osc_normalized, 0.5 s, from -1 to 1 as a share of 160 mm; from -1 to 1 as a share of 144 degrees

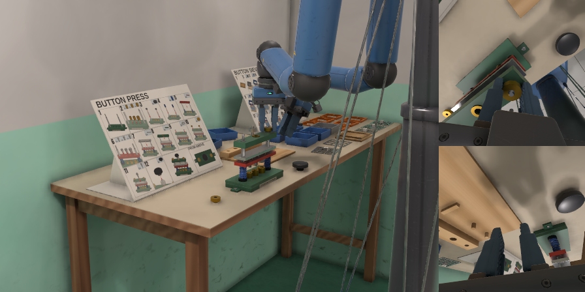R 396 -252 99, 16 48 -86, -95 31 0, 25. L 359 -55 158, 0 0 -100, -80 -60 0, 26. Base. Camera -395 1359 502, 53 -81 -25, -83 -55 0

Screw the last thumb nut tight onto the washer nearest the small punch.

[0.000, 0.000, 0.000, 0.000, 0.000, 0.000, 0.47, 0.000, 0.000, 0.000, -0.001, 0.000, -0.406, 0.64, 0.000, 0.000, 0.000]
